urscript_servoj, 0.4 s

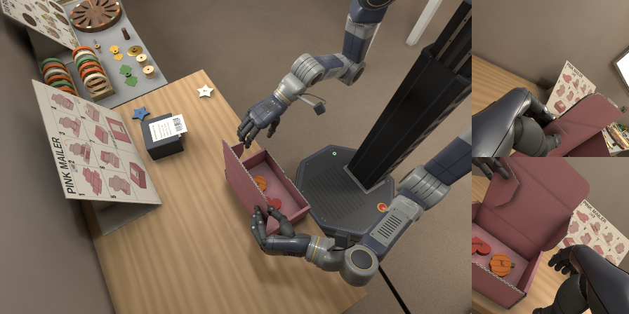R joints 34 0 -47 120 -9 -67 10, 470 -133 114, 27 2 -96, 96 5 27, 73, tips 15 3 125, 21 90 126, 4 91 125, -12 91 122, -27 91 108. L joints 8 28 3 69 77 -67 5, 602 76 183, -2 -99 -17, -100 2 0, 3, tips 14 -29 124, 21 -47 125, 4 -47 125, -12 -47 121, -28 -49 109. Torso joints 598. Base. Camera 728 247 832, -21 -44 -87, -87 50 -5
servoj([0.5968, -0.0068, -0.8252, 2.0878, -0.1550, -1.1750, 0.1677]) # right
rq_move(62) # right
set_thumb([0.015, 0.003, 0.125]) # right
set_index([0.021, 0.090, 0.126]) # right
set_middle([0.004, 0.091, 0.125]) # right
set_ring([-0.012, 0.091, 0.122]) # right
set_little([-0.027, 0.091, 0.108]) # right
servoj([0.1417, 0.4921, 0.0588, 1.2112, 1.3403, -1.1642, 0.0952]) # left
rq_move(248) # left
set_thumb([0.014, -0.029, 0.124]) # left
set_index([0.021, -0.047, 0.125]) # left
set_middle([0.004, -0.047, 0.125]) # left
set_ring([-0.012, -0.047, 0.121]) # left
set_little([-0.028, -0.049, 0.109]) # left
set_torso([0.598])
set_base([0.000, 0.000, 0.0000])

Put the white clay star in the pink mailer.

servoj([0.7956, 0.1186, -0.5951, 2.0055, 0.3225, -1.2580, -0.2828]) # right
set_thumb([0.015, 0.002, 0.125]) # right
set_index([0.021, 0.091, 0.126]) # right
set_little([-0.028, 0.093, 0.108]) # right
servoj([0.1416, 0.4918, 0.0589, 1.2110, 1.3384, -1.1632, 0.0958]) # left
rq_move(254) # left
set_thumb([0.011, -0.043, 0.120]) # left
set_index([0.020, -0.042, 0.123]) # left
set_middle([0.005, -0.039, 0.120]) # left
set_ring([-0.013, -0.046, 0.121]) # left
set_base([0.000, 0.000, -0.0001])
